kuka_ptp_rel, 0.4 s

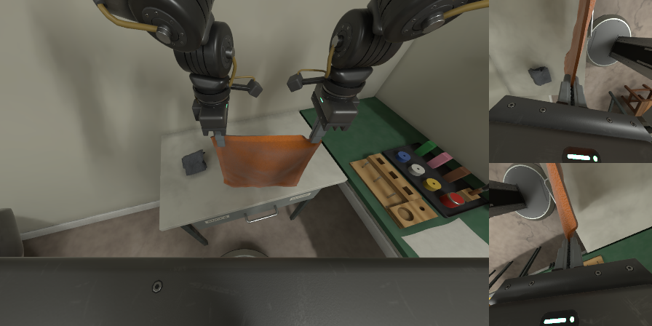R joints 139 25 -120 126 -58 32 -82, 416 -180 1119, 0 0 -100, 100 0 0, 3. L joints 129 10 -107 117 -63 30 108, 415 61 1107, 0 0 -100, -100 0 0, 3. Torso joints 737. Base. Head 0 55. Camera 122 0 1422, 57 0 -82, 0 -100 0

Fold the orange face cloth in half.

R: PTP_REL {A1 -1.34, A2 -0.30, A3 -0.50, A4 -0.36, A5 0.19, A6 -1.39, A7 -0.31}
R: GRIP(0.0)
L: PTP_REL {A1 -1.26, A2 -0.38, A3 -0.76, A4 -0.41, A5 0.19, A6 -1.36, A7 -0.41}
L: GRIP(0.2)
